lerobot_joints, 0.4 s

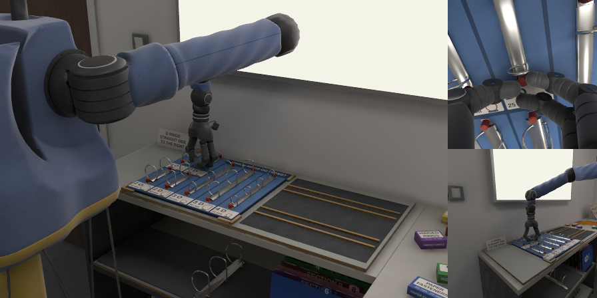R joints 98 19 -116 99 -65 7 -84, 725 -8 816, -6 2 -100, -29 -96 0, 0, tips 0 -13 160, 15 14 162, -15 2 157. Torso joints 686. Base. Camera -735 -1113 1599, 77 52 -36, 56 -83 -1
{"j1.pos": 97.8, "j2.pos": 18.7, "j3.pos": -116.0, "j4.pos": 98.8, "j5.pos": -65.3, "j6.pos": 7.4, "j7.pos": -83.9, "grip.pos": 0, "thumb_x.pos": 0.0, "thumb_y.pos": -13.4, "thumb_z.pos": 160.1, "index_x.pos": 15.2, "index_y.pos": 13.7, "index_z.pos": 161.9, "middle_x.pos": -15.2, "middle_y.pos": 2.3, "middle_z.pos": 156.7, "t1.pos": 685.8, "forward.pos": 0.0, "left.pos": 0.0, "turn_left.pos": 0.0}

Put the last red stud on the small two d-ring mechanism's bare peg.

{"j1.pos": 98.2, "j2.pos": 18.8, "j3.pos": -115.6, "j4.pos": 99.1, "j5.pos": -65.6, "j6.pos": 7.7, "j7.pos": -83.3, "grip.pos": 2, "thumb_x.pos": 0.0, "thumb_y.pos": -15.9, "thumb_z.pos": 160.2, "index_x.pos": 15.2, "index_y.pos": 15.7, "index_z.pos": 161.9, "middle_x.pos": -15.2, "middle_y.pos": 4.3, "middle_z.pos": 156.7, "t1.pos": 685.6, "forward.pos": 0.0, "left.pos": -0.1, "turn_left.pos": 0.0}
